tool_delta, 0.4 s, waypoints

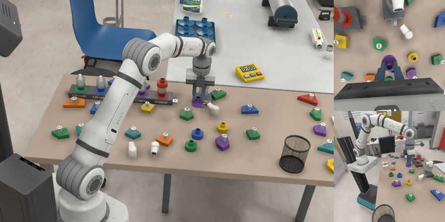R 177 976 1471, 0 100 0, 100 0 -6, 21. Base. Camera 1109, 3 58 81, 100 -5 0

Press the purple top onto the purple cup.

R579375481500500500488 B500500500
